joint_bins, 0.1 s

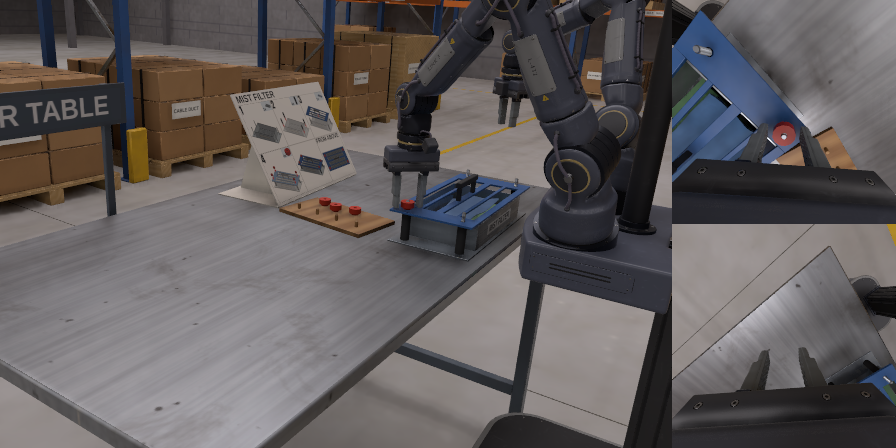R joints 10 10 -15 98 -17 65 -73, 390 -414 193, 0 0 -100, -82 57 0, 39. L joints -6 25 -2 115 -27 45 -22, 403 199 91, 0 -1 -100, 73 69 -1, 42. Torso joints 540. Base. Camera -144 1409 491, 49 -81 -33, -85 -53 5

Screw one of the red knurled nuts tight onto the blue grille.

128 128 128 128 128 128 128 90 128 128 128 128 128 128 129 98 128 128 128 128
